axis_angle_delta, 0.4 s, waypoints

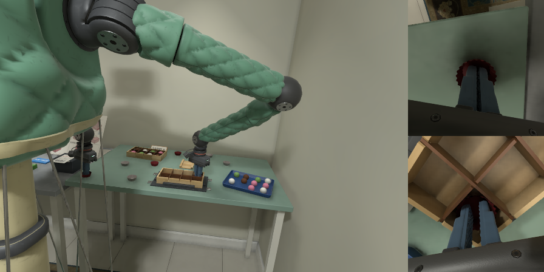R 580 -392 29, 0 0 -100, 47 88 -1, 11. L 428 161 18, 0 1 -100, 26 97 1, 2. Base. Camera -492 -586 541, 95 16 -26, 19 -98 9

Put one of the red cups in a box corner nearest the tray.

right position: 0.0 0.0 -0.1; rotation: 0.64 0.77 0.01 0.1; gripper: 0.6
left position: 0.0 0.0 0.1; gripper: 1.2
base: 0.0 0.0 0.0
